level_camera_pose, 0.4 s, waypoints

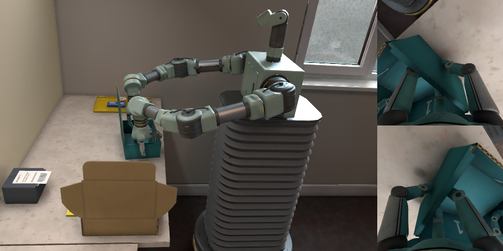R -197 816 1507, 10 99 -6, 23 -8 -97, 10, tips 0 -25 143, 5 -6 146, -3 -6 145. L -137 818 1295, 8 99 7, 6 7 -100, 4, tips 0 10 146, 3 -9 142, -7 -7 143. Base. Camera 1627, 4 46 89, 100 -8 0
R451704627510599494523492403010t500500500i500500500m500500500 L466705574508599507506507400004t500500500i500500500m500500500 B500500500

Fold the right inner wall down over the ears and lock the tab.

R449704627510599494512493401028t500505499i475494485m523494486 L458705573508599508509507401000t499488495i493513493m511510493
